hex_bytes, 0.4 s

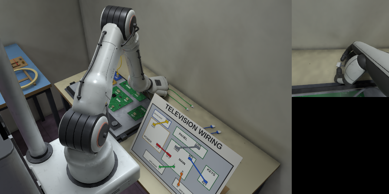R 45 965 1130, -16 86 49, 95 0 32, 19, tips 24 38 154, 24 95 156, 9 62 105, -14 57 93, -31 56 84. Base. Camera 967, 0 67 74, 100 0 0

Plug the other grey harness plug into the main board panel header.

7E780883F800800800DD2800800800800800800800800800800800800800800800800800800
